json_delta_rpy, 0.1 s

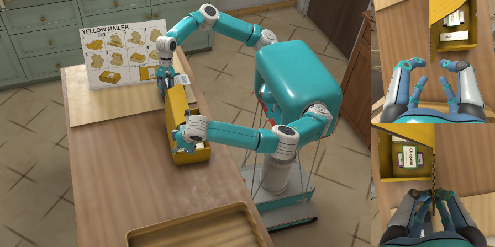R 593 -91 162, 16 42 -89, 67 -71 -21, 0, tips 0 -8 122, 6 0 123, 0 6 123, -8 0 122. L 605 263 225, 17 -47 -87, -82 -56 14, 39, tips 0 26 123, 27 0 123, 0 -26 123, -27 0 123. Base. Camera 792 1161 1329, -15 -66 -73, -97 24 -2

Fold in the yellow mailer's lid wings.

{"left": {"position": {"x": 1.2, "y": -1.2, "z": -1.4}, "rotation": {"roll": -0.1, "pitch": -0.1, "yaw": -0.5}}}
